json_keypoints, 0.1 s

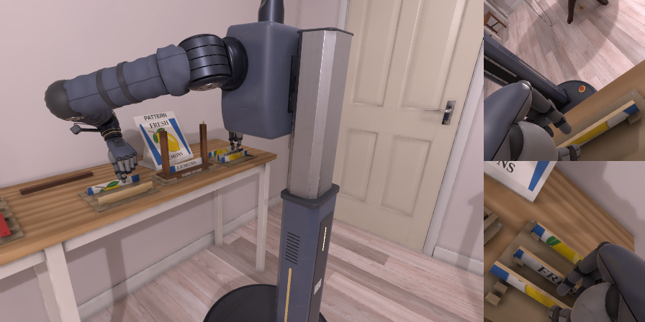R 431 -293 78, 0 0 -100, 100 -3 0, 5, tips 15 32 125, 16 61 125, 6 44 74, -10 40 66, -22 39 60. L 454 273 77, 0 0 -100, 100 -2 0, 5, tips 15 -32 125, 15 -61 126, 7 -43 74, -10 -40 66, -22 -39 59. Base. Camera -405 652 435, 61 -72 -33, -76 -65 2
{"right": {"points": [431.1, -292.5, 197.8, 418.8, -292.7, 77.8, 443.9, -293.4, 77.9], "thumb": [15.0, 32.1, 124.6], "index": [15.7, 60.7, 125.2], "middle": [6.1, 43.9, 73.9], "ring": [-10.0, 40.1, 66.3], "little": [-21.8, 38.8, 59.7]}, "left": {"points": [453.4, 273.1, 197.5, 466.1, 272.5, 77.5, 441.0, 273.1, 77.4], "thumb": [15.1, -32.1, 124.8], "index": [15.3, -61.2, 125.8], "middle": [6.5, -43.4, 73.7], "ring": [-9.6, -39.9, 65.7], "little": [-21.6, -39.2, 59.4]}, "base": [0.0, 0.0, 0.000]}

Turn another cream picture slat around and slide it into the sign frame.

{"right": {"points": [431.2, -292.5, 197.9, 418.6, -292.7, 77.8, 444.1, -293.4, 77.9], "thumb": [15.0, 32.0, 124.6], "index": [15.0, 61.5, 125.2], "middle": [6.0, 43.6, 73.4], "ring": [-10.1, 40.3, 66.0], "little": [-21.4, 38.6, 59.4]}, "left": {"points": [450.9, 272.7, 193.8, 463.6, 272.2, 73.8, 438.5, 272.8, 73.8], "thumb": [15.2, -32.0, 124.8], "index": [15.4, -61.3, 125.9], "middle": [6.5, -43.4, 73.8], "little": [-21.4, -39.4, 58.9]}}
